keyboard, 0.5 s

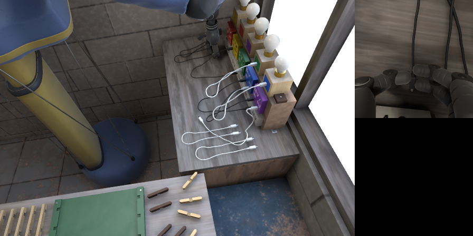R 118 900 1087, 6 100 2, -20 0 98, 4, tips 0 -16 158, 15 7 160, -15 13 160. Camera 1683, -8 81 58, 100 10 0

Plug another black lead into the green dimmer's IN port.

> a19 r61 s17 k1 x4 index 0 -1 0
